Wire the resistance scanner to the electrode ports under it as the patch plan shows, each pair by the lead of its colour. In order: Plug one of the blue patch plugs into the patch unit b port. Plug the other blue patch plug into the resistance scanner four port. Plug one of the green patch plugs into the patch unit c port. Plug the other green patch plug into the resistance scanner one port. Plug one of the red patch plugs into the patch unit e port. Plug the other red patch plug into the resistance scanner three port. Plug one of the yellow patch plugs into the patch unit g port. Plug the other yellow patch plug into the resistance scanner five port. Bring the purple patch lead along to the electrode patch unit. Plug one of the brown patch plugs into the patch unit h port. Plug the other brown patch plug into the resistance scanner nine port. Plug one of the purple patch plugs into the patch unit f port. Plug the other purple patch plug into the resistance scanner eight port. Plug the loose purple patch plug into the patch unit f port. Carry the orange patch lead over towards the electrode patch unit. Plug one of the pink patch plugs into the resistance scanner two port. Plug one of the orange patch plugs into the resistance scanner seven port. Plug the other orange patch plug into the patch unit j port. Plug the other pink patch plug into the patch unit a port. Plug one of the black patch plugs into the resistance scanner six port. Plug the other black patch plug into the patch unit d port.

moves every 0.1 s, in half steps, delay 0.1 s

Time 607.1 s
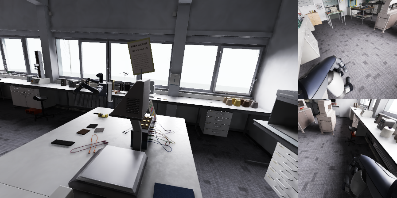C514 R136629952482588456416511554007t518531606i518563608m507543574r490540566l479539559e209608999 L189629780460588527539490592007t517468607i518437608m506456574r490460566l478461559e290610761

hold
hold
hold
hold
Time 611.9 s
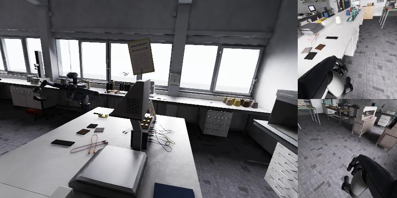C514 R059629744520588457403510476007t518531606i518563608m507543574r490540566l479539559e055608846 L220629664453588489460490591007t517468607i518437608m506456574r490460566l478461559e303610724

hold
hold
B500500500
B502500501
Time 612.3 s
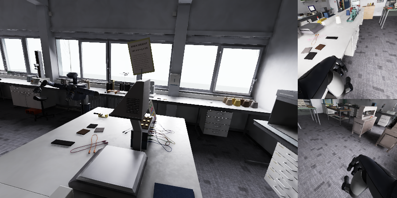C514 R059629744520588457403510476007t518531606i518563608m507543574r490540566l479539559e055608846 L220629664453588489460490591007t517468607i518437608m506456574r490460566l478461559e303610724

B506500503
B510500505
B515500506
B520500508
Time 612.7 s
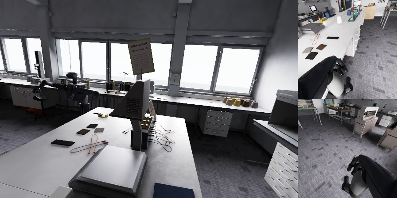C514 R059629739521588457404510474007t518531606i518563608m507543574r490540566l479539559e053608842 L222629662454588488458490590007t517468607i518437608m506456574r490460566l478461559e304610724

B525500509
B530500511
B534500513
B538500515
